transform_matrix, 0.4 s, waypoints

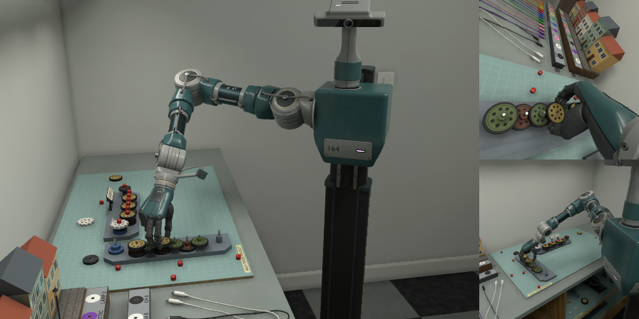R 412 -424 59, 0 0 -100, 100 1 0, 44, tips 15 17 125, 24 75 125, 7 76 125, -10 42 59, -22 41 54. Base. Camera 1489 213 702, -89 -34 -32, -35 94 -1
matrix: -0.012 1.000 0.001 0.412 1.000 0.012 -0.002 -0.424 -0.002 0.001 -1.000 0.059; gripper: 0.044; thumb: 0.015 0.017 0.125; index: 0.024 0.075 0.125; middle: 0.007 0.076 0.125; ring: -0.010 0.042 0.059; little: -0.022 0.041 0.054
base: 0.000 0.000 0.000

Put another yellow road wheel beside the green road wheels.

matrix: -0.011 1.000 0.001 0.411 1.000 0.011 -0.003 -0.424 -0.003 0.001 -1.000 0.057; gripper: 0.042; thumb: 0.014 0.017 0.125; index: 0.024 0.074 0.125; middle: 0.007 0.075 0.125; ring: -0.011 0.042 0.058; little: -0.021 0.041 0.054
